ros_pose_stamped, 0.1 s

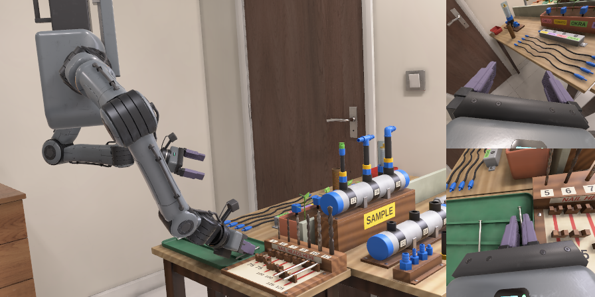R 421 -307 806, 67 50 -54, 60 -80 0, 12. L 375 181 957, 94 -1 -35, -19 -85 -50, 94. Base. Camera 143 -1583 1294, 18 97 -15, 98 -19 -7
right_pose: {position: {x: 0.4206, y: -0.3069, z: 0.8064}, orientation: {x: -0.834, y: -0.276, z: -0.453, w: 0.152}}
right_gripper: {position: 0.0121}
left_pose: {position: {x: 0.3751, y: 0.1809, z: 0.9571}, orientation: {x: -0.788, y: 0.230, z: -0.551, w: 0.154}}
left_gripper: {position: 0.0940}
base: {forward: 0.0000, left: 0.0000, turn_left: 0.000}

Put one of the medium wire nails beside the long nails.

right_pose: {position: {x: 0.4215, y: -0.3072, z: 0.8065}, orientation: {x: -0.832, y: -0.280, z: -0.452, w: 0.154}}
right_gripper: {position: 0.0001}
left_pose: {position: {x: 0.3752, y: 0.1809, z: 0.9571}, orientation: {x: -0.788, y: 0.230, z: -0.551, w: 0.154}}
